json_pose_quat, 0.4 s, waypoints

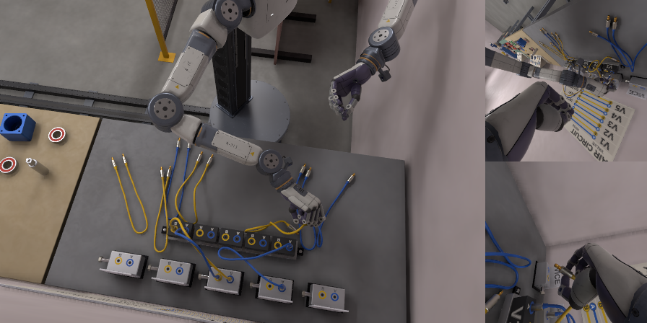R 644 -507 136, 56 -53 -64, 83 39 40, 1, tips 18 35 105, 18 57 108, 6 46 62, -10 44 55, -22 42 51. L 539 -250 332, 54 -84 4, 72 48 50, 0, tips 14 -46 122, 22 -51 126, 4 -49 125, -13 -51 122, -28 -53 109. Base. Camera 658 -797 1184, -26 29 -92, 76 65 -1
{"right": {"position": [0.644, -0.507, 0.136], "rotation": [0.424, 0.549, 0.719, -0.047], "gripper": 0.001, "thumb": [0.018, 0.035, 0.105], "index": [0.018, 0.057, 0.108], "middle": [0.006, 0.046, 0.062], "ring": [-0.010, 0.044, 0.055], "little": [-0.022, 0.042, 0.051]}, "left": {"position": [0.539, -0.250, 0.332], "rotation": [0.699, 0.482, 0.500, -0.170], "gripper": 0.000, "thumb": [0.014, -0.046, 0.122], "index": [0.022, -0.051, 0.126], "middle": [0.004, -0.049, 0.125], "ring": [-0.013, -0.051, 0.122], "little": [-0.028, -0.053, 0.109]}, "base": [0.000, 0.000, 0.000]}

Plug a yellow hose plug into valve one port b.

{"right": {"position": [0.628, -0.535, 0.136], "rotation": [0.488, 0.419, 0.760, -0.093], "thumb": [0.019, 0.050, 0.099], "index": [0.021, 0.043, 0.100], "middle": [0.007, 0.045, 0.063], "ring": [-0.010, 0.043, 0.056], "little": [-0.021, 0.041, 0.051]}, "left": {"gripper": 0.001, "thumb": [0.019, -0.068, 0.111], "index": [0.019, -0.035, 0.119], "middle": [0.005, -0.044, 0.122], "ring": [-0.013, -0.052, 0.122], "little": [-0.027, -0.053, 0.109]}}
